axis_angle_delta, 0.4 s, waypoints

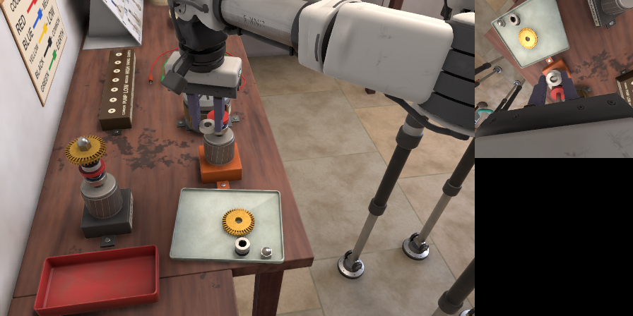R 660 -104 180, -1 0 -100, 87 -50 -1, 29. Camera 785 413 609, -24 -68 -70, -95 32 1

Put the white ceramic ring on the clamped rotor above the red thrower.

position: -2.7 -4.2 5.7; rotation: 0.58 0.81 0.09 0.2; gripper: 2.1
